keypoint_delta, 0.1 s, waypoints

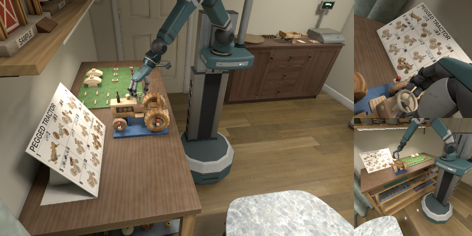R -155 530 904, -7 100 -6, -73 -9 -68, 39, tips 15 19 125, 24 74 125, 7 73 125. Base. Camera 1560, 3 59 80, 100 -4 0

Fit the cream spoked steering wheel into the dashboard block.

R499500500507501503497501497t500497500i500503500m500503500
